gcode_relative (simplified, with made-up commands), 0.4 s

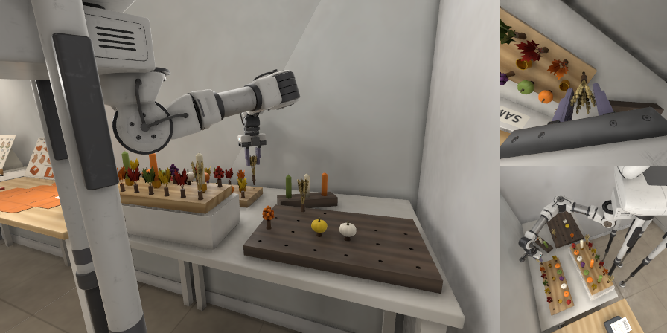R 765 239 150, -1 0 -100, 93 -36 -1, 35. Base. Camera 49 -531 382, 65 72 -23, 73 -68 -5

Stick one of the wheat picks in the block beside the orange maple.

G91 G1 X0.1 Y0.4 Z-2.7 A0.0 B0.0 C0.0 S29.9
